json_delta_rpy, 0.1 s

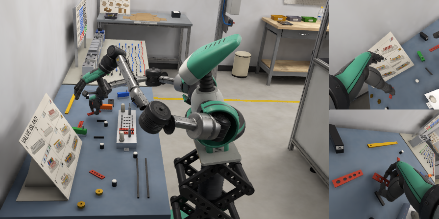R 599 -301 35, 1 1 -100, 48 -88 -1, 7, tips 18 31 107, 18 61 109, 6 45 63, -10 42 56, -22 42 51. L 569 54 302, 0 0 -100, -100 0 0, 96, tips 15 12 123, 21 -106 124, 4 -106 125, -13 -107 122, -28 -104 102. Base. Camera 417 1394 897, -11 -89 -44, -99 9 7

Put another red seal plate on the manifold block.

{"right": {"position": {"x": -0.9, "y": 11.1, "z": 1.9}, "rotation": {"roll": 0.0, "pitch": -0.2, "yaw": 5.7}, "grip": 0.00}}
